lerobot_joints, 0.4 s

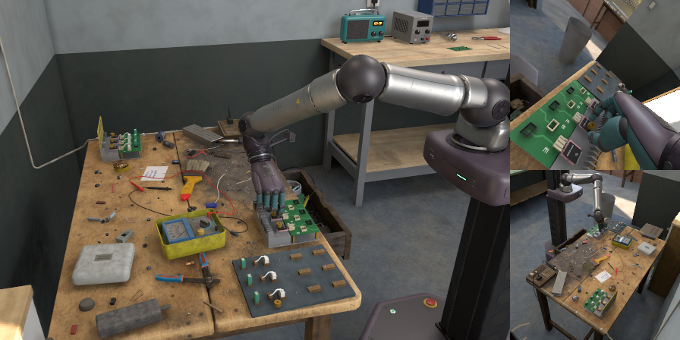R joints -1 75 -48 69 -105 -92 26, 555 -121 59, 0 0 -100, -11 99 0, 9, tips 10 30 124, 22 63 126, 7 45 70, -10 41 62, -22 41 55. Torso joints 692. Base. Camera 860 867 714, -22 -86 -46, -97 25 -1
{"j1.pos": -1.2, "j2.pos": 75.5, "j3.pos": -48.2, "j4.pos": 68.8, "j5.pos": -104.9, "j6.pos": -92.2, "j7.pos": 26.3, "grip.pos": 9, "thumb_x.pos": 10.1, "thumb_y.pos": 30.4, "thumb_z.pos": 124.1, "index_x.pos": 21.5, "index_y.pos": 62.5, "index_z.pos": 125.6, "middle_x.pos": 6.7, "middle_y.pos": 45.4, "middle_z.pos": 69.7, "ring_x.pos": -9.8, "ring_y.pos": 41.2, "ring_z.pos": 62.1, "little_x.pos": -21.8, "little_y.pos": 40.7, "little_z.pos": 55.5, "t1.pos": 691.9, "forward.pos": 0.0, "left.pos": 0.0, "turn_left.pos": 0.0}

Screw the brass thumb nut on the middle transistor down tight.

{"j1.pos": -1.2, "j2.pos": 75.5, "j3.pos": -48.2, "j4.pos": 68.8, "j5.pos": -104.9, "j6.pos": -92.2, "j7.pos": 26.3, "grip.pos": 0, "thumb_x.pos": 11.3, "thumb_y.pos": 45.8, "thumb_z.pos": 122.1, "index_x.pos": 22.2, "index_y.pos": 47.4, "index_z.pos": 122.6, "middle_x.pos": 6.7, "middle_y.pos": 45.3, "middle_z.pos": 69.7, "ring_x.pos": -9.8, "ring_y.pos": 41.2, "ring_z.pos": 61.3, "little_x.pos": -21.6, "little_y.pos": 40.7, "little_z.pos": 55.6, "t1.pos": 691.9, "forward.pos": 0.0, "left.pos": 0.0, "turn_left.pos": 0.0}
